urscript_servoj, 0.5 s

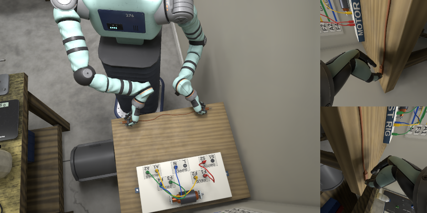R joints 73 -2 -105 76 75 -125 120, 406 13 884, 19 -70 -69, 96 26 0, 12, tips 13 22 105, 13 57 105, 5 37 62. L joints -14 24 -12 119 -5 -99 45, 304 421 884, -18 71 -69, -97 -24 0, 12, tips 13 -22 104, 13 -57 105, 5 -36 62. Torso joints 359. Base. Camera 736 192 2032, -35 -1 -94, -7 100 2
servoj([1.2799, -0.0297, -1.8401, 1.3213, 1.3045, -2.1841, 2.0971]) # right
rq_move(216) # right
set_thumb([0.013, 0.022, 0.105]) # right
set_index([0.013, 0.057, 0.105]) # right
set_middle([0.005, 0.037, 0.062]) # right
servoj([-0.2429, 0.4184, -0.2073, 2.0707, -0.0803, -1.7207, 0.7926]) # left
rq_move(218) # left
set_thumb([0.013, -0.022, 0.104]) # left
set_index([0.013, -0.057, 0.105]) # left
set_middle([0.005, -0.036, 0.062]) # left
set_torso([0.359])
set_base([0.000, 0.000, 0.0000])

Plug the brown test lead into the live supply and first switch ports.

servoj([1.2054, -0.0671, -1.8362, 1.2272, 1.2195, -2.1741, 2.0347]) # right
set_index([0.013, 0.057, 0.106]) # right
set_middle([0.005, 0.037, 0.061]) # right
servoj([-0.2356, 0.4203, -0.2501, 1.9962, -0.1530, -1.6907, 0.8338]) # left
set_middle([0.005, -0.037, 0.062]) # left
set_torso([0.361])
set_base([0.000, 0.000, -0.0004])
